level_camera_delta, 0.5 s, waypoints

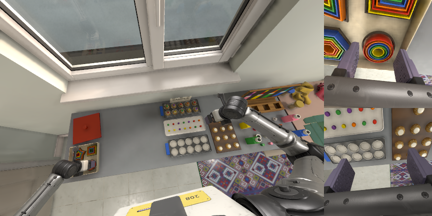R 301 603 168, 0 100 0, 98 0 20, 94. L -473 791 -80, 0 100 0, 99 0 15, 62. Head -12 69. Camera 839, 0 93 36, 100 0 0

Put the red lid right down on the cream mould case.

R500500501500500500500 L432479687500490500477 E499500
